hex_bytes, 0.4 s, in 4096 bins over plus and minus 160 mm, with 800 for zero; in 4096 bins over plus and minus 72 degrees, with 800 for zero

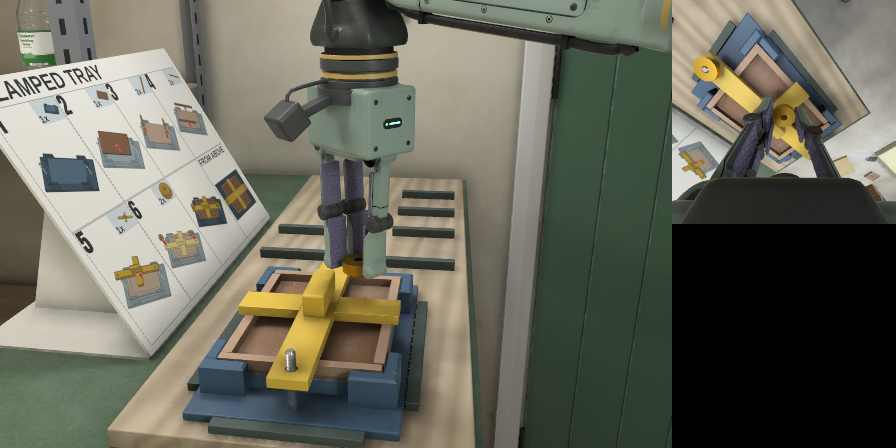R 18 211 526, 0 100 0, 59 0 -81, 27. Base. Camera 326, -1 33 94, 100 2 0

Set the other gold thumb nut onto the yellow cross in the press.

5D08C578B800809388FFE800800800
